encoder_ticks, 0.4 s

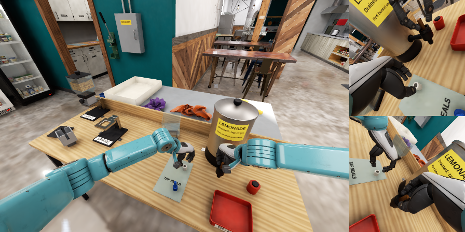R joints 95 36 -110 109 45 -53 72, 506 -101 934, 0 1 -100, 94 35 0, 19, tips 15 27 124, 24 60 126, 6 64 126. L joints 54 24 -61 88 43 -59 14, 537 54 867, 0 0 -100, -77 64 0, 28, tips 15 -25 124, 24 -68 125, 6 -68 125. Torso joints 337. Base. Camera 144 19 1410, 80 18 -58, 22 -98 0
3127,2461,800,3291,2563,1440,2868,19,15,27,124,24,60,126,6,64,126,2657,2317,1353,3045,2536,1372,2206,28,15,-25,124,24,-68,125,6,-68,125,337,0,0,2048

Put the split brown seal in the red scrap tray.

3128,2462,800,3293,2562,1439,2869,4,15,35,124,24,54,125,6,55,126,2637,2390,1373,3233,2524,1279,2286,31,15,-24,124,24,-70,125,6,-70,125,337,0,0,2048
